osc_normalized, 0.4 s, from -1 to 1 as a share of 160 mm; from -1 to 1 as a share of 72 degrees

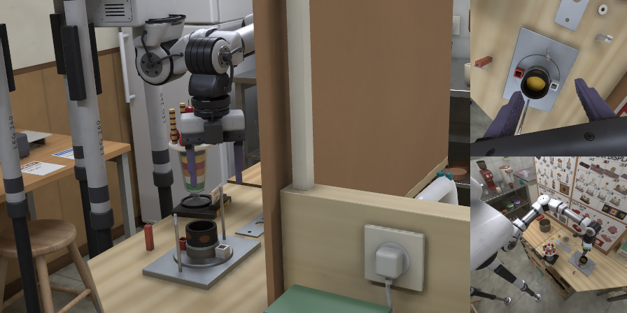R 557 -405 151, 0 0 -100, 90 44 0, 71. Base. Camera 1065 -1463 551, -39 87 -29, 92 39 -6

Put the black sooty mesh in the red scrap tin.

[-0.103, -0.176, -0.227, 0.003, 0.001, 0.068, -0.29, 0.000, 0.000, 0.000]
